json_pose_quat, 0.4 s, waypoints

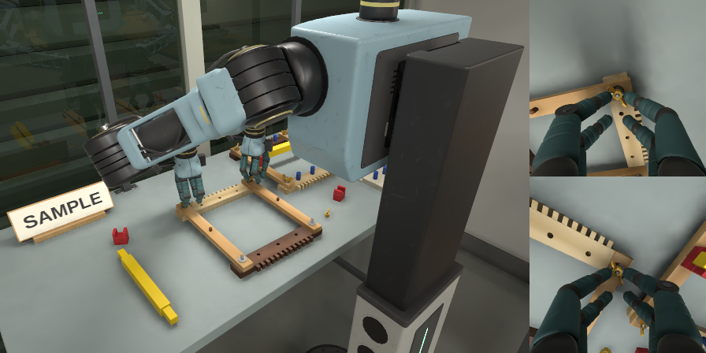R 437 -52 56, 0 0 -100, 43 -90 0, 14, tips 19 -15 131, 19 15 131, -19 16 131, -19 -15 131. L 458 157 55, 0 -1 -100, 96 -27 0, 14, tips 19 15 131, 19 -15 131, -19 -15 131, -19 15 131. Base. Camera -341 589 641, 65 -57 -50, -66 -76 1
{"right": {"position": [0.437, -0.052, 0.056], "rotation": [0.001, -0.975, -0.221, -0.001], "gripper": 0.014, "thumb": [0.019, -0.015, 0.131], "index": [0.019, 0.015, 0.131], "middle": [-0.019, 0.016, 0.131], "ring": [-0.019, -0.015, 0.131]}, "left": {"position": [0.458, 0.157, 0.055], "rotation": [0.002, 0.798, 0.603, -0.002], "gripper": 0.014, "thumb": [0.019, 0.015, 0.131], "index": [0.019, -0.015, 0.131], "middle": [-0.019, -0.015, 0.131], "ring": [-0.019, 0.015, 0.131]}, "base": [0.000, 0.000, 0.000]}

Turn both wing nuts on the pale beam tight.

{"right": {"position": [0.439, -0.032, 0.056], "rotation": [0.000, -0.953, 0.304, 0.000]}, "left": {"position": [0.446, 0.171, 0.055], "rotation": [0.004, 0.989, 0.148, -0.001], "ring": [-0.019, 0.015, 0.130]}}
